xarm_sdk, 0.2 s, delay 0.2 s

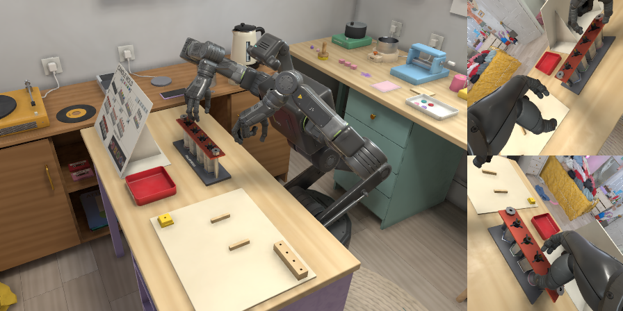R 493 -50 176, -1 0 -100, 88 47 -1, 52, tips 15 13 124, 24 78 126, 6 82 125, -10 40 66, -22 39 60. L 443 222 205, 0 1 -100, -90 43 1, 52, tips 15 -13 124, 24 -78 126, 6 -82 125, -10 -40 66, -22 -39 60. Base. Camera 1010 1127 878, -40 -72 -57, -88 48 0
right.set_servo_cartesian([493.3, -49.9, 175.7, -179.6, 0.0, 118.0])
right.set_gripper_position(463)
right.move_thumb(15.1, 12.7, 124.3)
right.move_index(23.6, 78.5, 125.6)
right.move_middle(6.0, 81.7, 125.4)
right.move_ring(-10.2, 40.4, 65.9)
right.move_little(-21.6, 39.1, 59.8)
left.set_servo_cartesian([443.4, 221.5, 205.2, 179.6, 0.3, -115.5])
left.set_gripper_position(463)
left.move_thumb(15.2, -12.7, 124.3)
left.move_index(23.8, -78.5, 125.6)
left.move_middle(5.8, -81.5, 125.4)
left.move_ring(-10.0, -40.0, 66.1)
left.move_little(-21.6, -39.0, 59.9)
base.move(0.0, 0.0, 0.0)

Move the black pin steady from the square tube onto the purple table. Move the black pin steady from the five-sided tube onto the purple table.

right.set_servo_cartesian([509.2, -46.9, 165.5, -180.0, 0.1, 124.2])
right.set_gripper_position(312)
right.move_thumb(15.1, 21.3, 124.4)
right.move_index(23.6, 69.9, 125.6)
right.move_middle(6.0, 70.5, 125.4)
right.move_ring(-10.2, 39.7, 66.0)
right.move_little(-20.8, 39.5, 59.4)
left.set_servo_cartesian([487.9, 135.8, 178.7, 180.0, -0.2, -136.2])
left.set_gripper_position(311)
left.move_thumb(15.1, -21.3, 124.3)
left.move_index(23.8, -69.9, 125.7)
left.move_middle(5.8, -70.4, 125.4)
left.move_ring(-10.0, -39.9, 65.8)
left.move_little(-21.0, -39.0, 60.7)
base.move(-0.1, 0.0, 0.0)
